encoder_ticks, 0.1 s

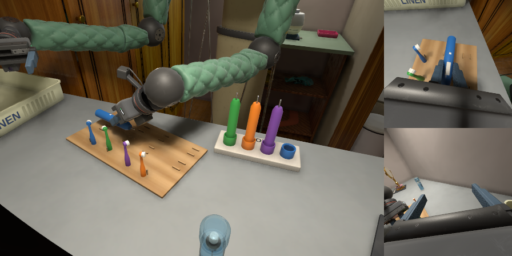R joints 13 3 6 90 78 -66 107, 838 -163 217, 55 83 -13, 83 -55 0, 110. L joints 3 -5 -6 95 43 -85 94, 660 -17 55, 10 -75 -65, -99 -1 -15, 22. Torso joints 945. Camera 1000 456 419, -68 -45 -58, -57 82 3
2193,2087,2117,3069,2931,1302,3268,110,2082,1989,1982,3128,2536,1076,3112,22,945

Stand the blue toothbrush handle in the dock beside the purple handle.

2192,2087,2117,3070,2930,1303,3269,110,2050,2024,1969,3215,2518,1037,3114,0,945
